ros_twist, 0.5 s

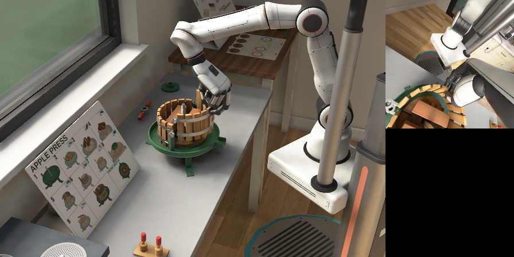R 368 310 220, 15 9 -99, -84 -51 -17, 4, tips 23 54 175, 33 80 177, 9 79 176, -14 61 79, -31 59 72. Base. Camera -811 1271 1148, 67 -50 -56, -60 -80 0

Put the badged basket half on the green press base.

twist: {linear: {x: 0.000, y: 0.000, z: -0.028}, angular: {x: 0.00, y: -0.01, z: -0.01}}
gripper: {position: 0.000}
thumb: {thumb_x: 0.000, thumb_y: 0.000, thumb_z: 0.000}
index: {index_x: 0.000, index_y: 0.000, index_z: 0.000}
middle: {middle_x: 0.000, middle_y: 0.000, middle_z: 0.000}
ring: {ring_x: 0.000, ring_y: 0.000, ring_z: 0.000}
little: {little_x: 0.000, little_y: 0.000, little_z: 0.000}
cmd_vel: {linear: {x: 0.000, y: 0.000}, angular: {z: 0.000}}
